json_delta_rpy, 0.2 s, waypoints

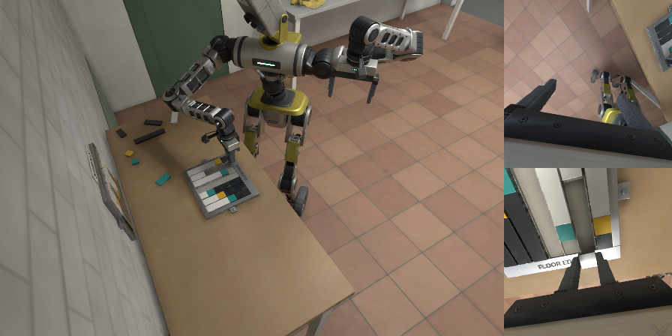R 401 -62 55, -2 0 -100, -63 -78 1, 29. L 301 349 377, 0 0 -100, 0 -100 0, 110. Base. Camera 1160 377 975, -60 -27 -75, -36 93 -5

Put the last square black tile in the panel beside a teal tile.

{"right": {"position": {"x": 26.9, "y": 13.5, "z": -9.5}, "rotation": {"roll": 0.5, "pitch": -0.5, "yaw": -1.4}, "grip": 0.17}, "left": {"position": {"x": -0.2, "y": -0.2, "z": 0.1}}, "base": {"forward": -0.2, "left": -0.1, "turn_left": 0.0}}
